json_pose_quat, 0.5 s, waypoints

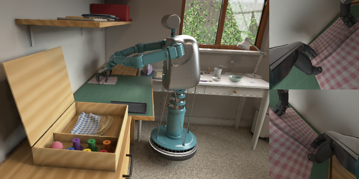R 679 -94 18, 0 0 -100, 100 -1 0, 31, tips 16 27 123, 23 73 125, 6 73 124. L 682 92 19, 0 0 -100, -100 2 0, 44, tips 15 -17 124, 24 -76 125, 6 -76 125. Base. Camera 315 1774 532, 5 -95 -32, -100 -6 4
{"right": {"position": [0.679, -0.094, 0.018], "rotation": [0.000, 0.712, 0.702, -0.001], "gripper": 0.031, "thumb": [0.016, 0.027, 0.123], "index": [0.023, 0.073, 0.125], "middle": [0.006, 0.073, 0.124]}, "left": {"position": [0.682, 0.092, 0.019], "rotation": [0.001, -0.701, 0.713, 0.001], "gripper": 0.044, "thumb": [0.015, -0.017, 0.124], "index": [0.024, -0.076, 0.125], "middle": [0.006, -0.076, 0.125]}, "base": [0.000, 0.000, 0.000]}

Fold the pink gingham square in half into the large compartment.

{"right": {"position": [0.687, -0.093, 0.031], "gripper": 0.024, "thumb": [0.015, 0.028, 0.124], "index": [0.024, 0.066, 0.125], "middle": [0.006, 0.068, 0.125]}, "left": {"position": [0.690, 0.092, 0.032], "rotation": [0.000, -0.701, 0.713, 0.001], "gripper": 0.034, "thumb": [0.015, -0.023, 0.124], "index": [0.024, -0.071, 0.125], "middle": [0.006, -0.071, 0.125]}}
